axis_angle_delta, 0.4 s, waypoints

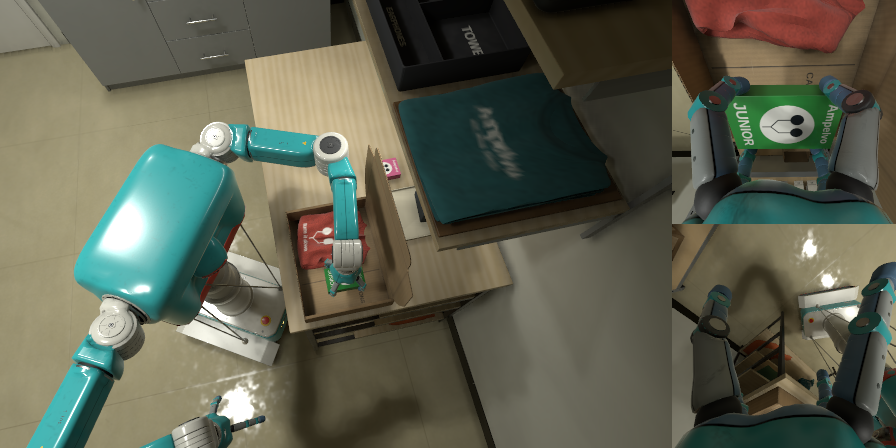R 339 -397 168, 0 0 -100, -58 82 0, 126, tips 0 -73 123, 95 0 109, 0 73 123, -96 0 109. L 491 67 117, -1 0 -100, 27 96 0, 97, tips 0 56 124, 54 0 123, 0 -55 123, -54 0 123. Base. Camera 565 -233 1226, -13 37 -92, 95 32 0

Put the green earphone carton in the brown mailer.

right position: 0.0 0.0 0.0; thumb: 0.0 0.1 0.0; index: 0.1 0.0 -0.1; middle: 0.0 0.0 0.1; ring: -0.1 0.0 -0.1
left position: 4.8 1.6 -3.7; rotation: 0.11 -0.15 0.98 1.2; gripper: 8.2; thumb: 0.1 -0.9 0.0; index: -1.9 0.6 -0.1; middle: 0.6 1.3 0.0; ring: 1.2 0.6 0.0
base: 0.0 0.0 0.0
